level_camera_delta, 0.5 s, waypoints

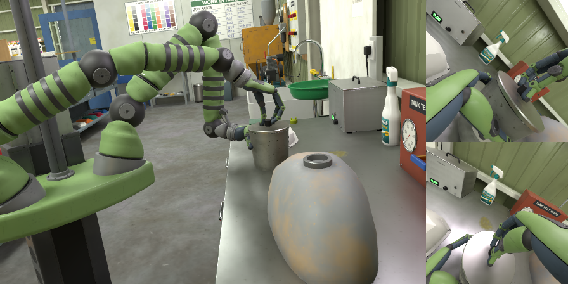R 148 293 1212, 10 99 8, 99 -9 -10, 20, tips 15 21 147, 23 55 144, 6 57 144. L 143 373 1216, 35 20 -91, -93 0 -36, 118, tips 16 24 142, 24 -112 143, 7 -112 144. Camera 1331, -3 28 96, 99 11 0

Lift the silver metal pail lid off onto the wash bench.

R500481500500500500484t501520499i498488495m500491496 L500503501501500501487t497486503i498529503m499518500
